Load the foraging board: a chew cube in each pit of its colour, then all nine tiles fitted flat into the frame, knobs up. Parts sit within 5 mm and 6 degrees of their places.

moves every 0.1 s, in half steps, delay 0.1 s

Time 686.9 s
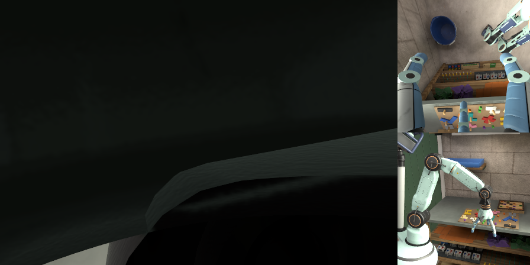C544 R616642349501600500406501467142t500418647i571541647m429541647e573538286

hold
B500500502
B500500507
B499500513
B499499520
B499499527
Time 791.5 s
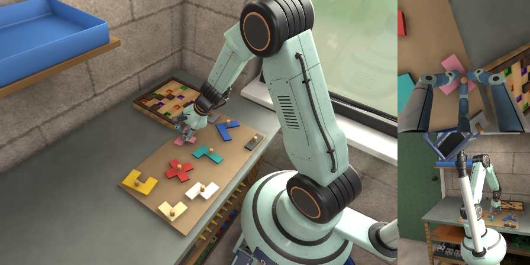C544 R499676432462591517494479598016t500484645i513508645m486508645e541548374

Rt500503501i498499501m502499501
Rt500504500i496498500m503498500
Rt500502500i495497500m504498500
Rt500498500m499500500
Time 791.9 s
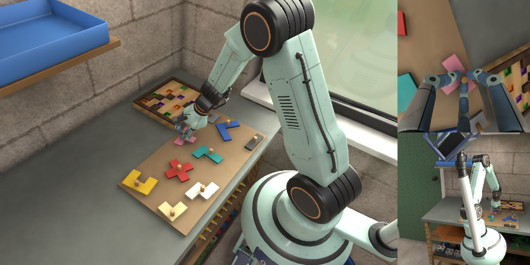C544 R499675432462591517494479598013t500486646i512507647m487508647e541548374

Rt500504498i495497497m505497497
Rt500511495i487493491m512492492
R500502500t500517492i481489486m519488488
Rm519488488
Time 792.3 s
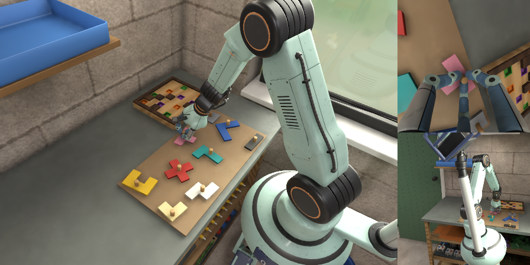C544 R499676432462591517494479598010t500488646i510506646m488507646e541548374

R500498500
R500486500
R499472503t500511494i485491490m516490491
R494464513t500509496i488493493m513491493
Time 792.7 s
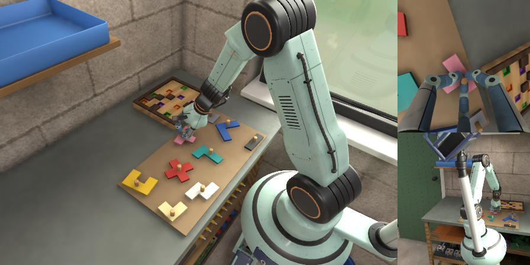C544 R499674432462591517494479598009t500488646i509505646m488507646e542548374

R487464527t500509495
R478468547499502498500i489493493m513491492
R469474568499506496500t500510495
R457482588498508494500
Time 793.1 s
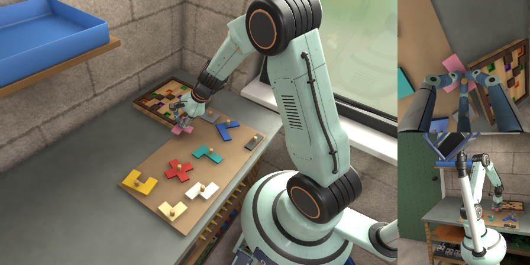C544 R496666440463591517495480598009t500488646i509505646m488507646e543546373

R451490601498510494500
R448494608497512493500
R445494612497512493500t500512494i487493492m515490491
R445494612498512494500i486492491m516489490
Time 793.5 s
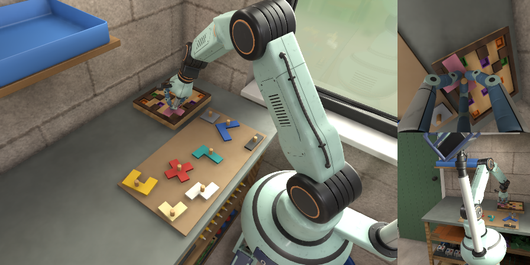C544 R486664462470594517501483598009t500488646i509505646m488507646e538556385

R447496611498512494500t500514492i484491489m518488488
R450498603499510496500t500515492i483491489m519487487
R455498593499508498500
R463500575499506498500
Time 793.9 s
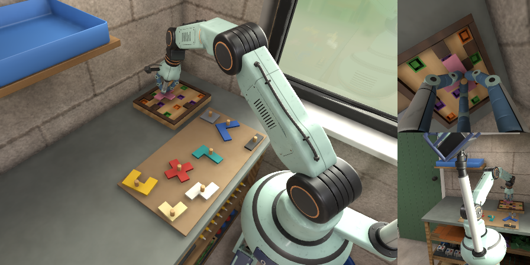C544 R475663485476596516509485599008t500488646i509505645m488507646e532575401

R470504557
R480508538
R489510521503500501500
R495508510t500512494i487492492m516488490
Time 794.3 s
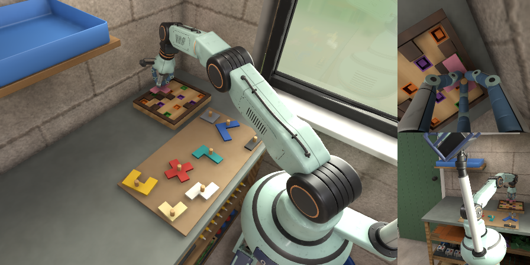C544 R470665496477596516511486598008t500488646i509505645m488507646e530595412

R497506503t499509495i490494494m513490492
R498504501
hold
R500502500t499510495
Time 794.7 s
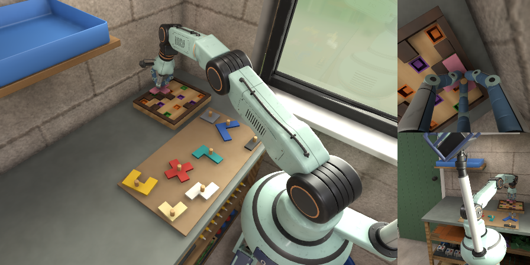C544 R470666497477596517511485598009t500488646i509505645m488507646e529598412

hold
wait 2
R500502500
R499506503501500497500
R499508503
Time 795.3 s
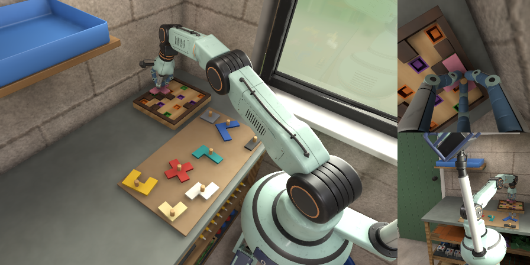C544 R470666497477596517511485598009t500488646i509505645m488507646e529598412

R497510503501502497500
R499508503
R498506501
R500504500
